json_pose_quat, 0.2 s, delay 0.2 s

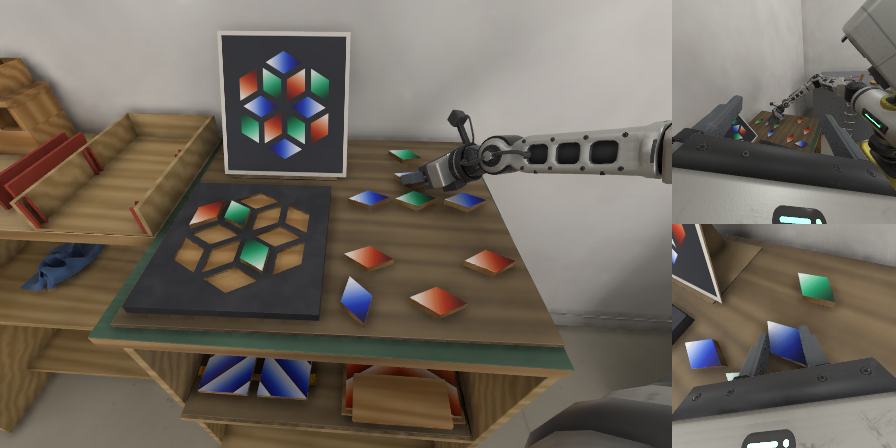R 573 -439 31, 77 18 -61, 22 -97 0, 42. L 402 184 503, -3 -100 -7, -93 5 -37, 110. Base. Head -25 43. Camera 115 -35 430, 66 -31 -68, -42 -91 0
{"right": {"position": [0.573, -0.439, 0.031], "rotation": [0.051, -0.893, -0.100, -0.436], "gripper": 0.042}, "left": {"position": [0.402, 0.184, 0.503], "rotation": [0.392, 0.403, -0.610, 0.558], "gripper": 0.110}, "base": [0.000, 0.000, 0.000], "head": [-0.433, 0.752]}

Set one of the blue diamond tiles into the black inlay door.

{"right": {"position": [0.574, -0.429, 0.060], "rotation": [0.051, -0.893, -0.100, -0.435], "gripper": 0.032}}
